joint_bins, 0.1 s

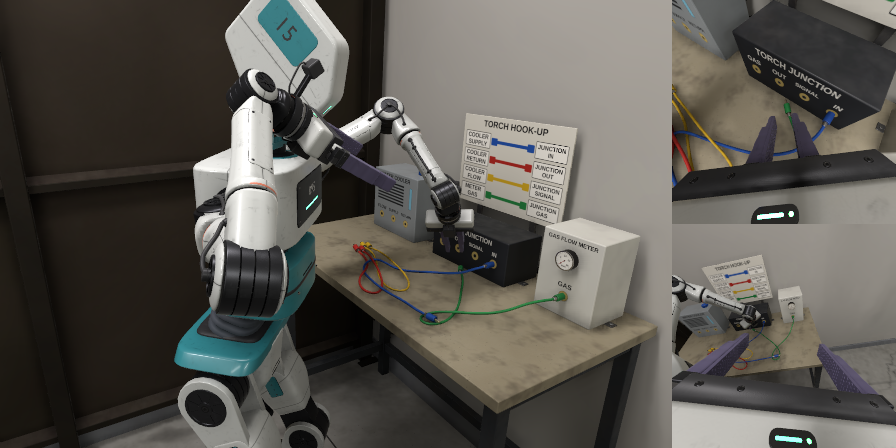R joints 98 61 -19 139 -67 89 66, 292 -130 1285, 62 61 -50, 55 -79 -29, 128. L joints -55 142 32 107 78 -77 -32, 484 415 929, 17 60 -78, 99 -12 12, 28. Torso joints 357. Base. Camera 411 -998 1470, -19 93 -33, 98 21 1

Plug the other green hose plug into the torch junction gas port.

128 128 128 128 128 128 128 255 125 128 127 125 126 131 127 57 128 128 128 128
